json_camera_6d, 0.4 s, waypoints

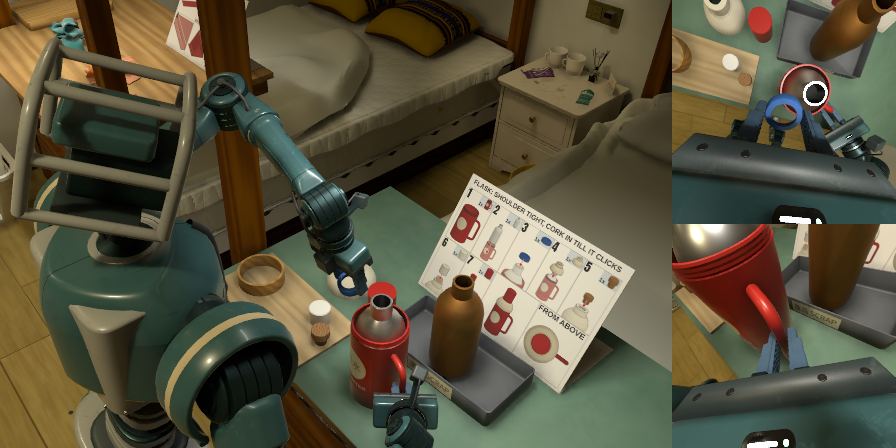R 124 313 1279, 4 -15 99, 100 2 -4, 12. L 26 102 1234, 21 63 75, 68 45 -57, 48. Base. Camera 1156, 0 -78 -63
{"right": {"position": [0.124, 0.313, 1.279], "rotation": [0.016, -0.988, -0.152, 0.999, 0.022, -0.037], "gripper": 0.012}, "left": {"position": [0.026, 0.102, 1.234], "rotation": [0.701, -0.631, 0.333, 0.681, 0.453, -0.575], "gripper": 0.048}, "base": [0.000, 0.000, 0.000]}

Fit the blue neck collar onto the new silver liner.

{"right": {"position": [0.125, 0.313, 1.280], "rotation": [0.011, -0.989, -0.148, 0.999, 0.018, -0.041], "gripper": 0.000}, "left": {"position": [0.061, 0.130, 1.210], "rotation": [0.607, -0.715, 0.346, 0.760, 0.397, -0.515], "gripper": 0.038}, "base": [0.000, 0.000, 0.000]}
